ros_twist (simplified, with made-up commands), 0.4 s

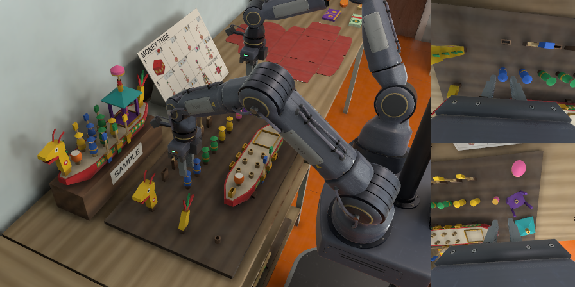R 525 -240 976, 0 0 -100, 0 -100 0, 22. L 557 164 877, 0 0 -100, 0 -100 0, 31. Base. Camera 81 943 1746, 33 -68 -65, -90 -44 0

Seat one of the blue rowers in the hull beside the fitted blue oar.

right_twist: {linear: {x: 0.000, y: 0.000, z: 0.000}, angular: {x: 0.00, y: 0.00, z: 0.00}}
right_gripper: {position: 0.022}
left_twist: {linear: {x: -0.001, y: 0.001, z: -0.098}, angular: {x: 0.00, y: 0.00, z: 0.00}}
left_gripper: {position: 0.031}
cmd_vel: {linear: {x: 0.000, y: 0.000}, angular: {z: 0.000}}
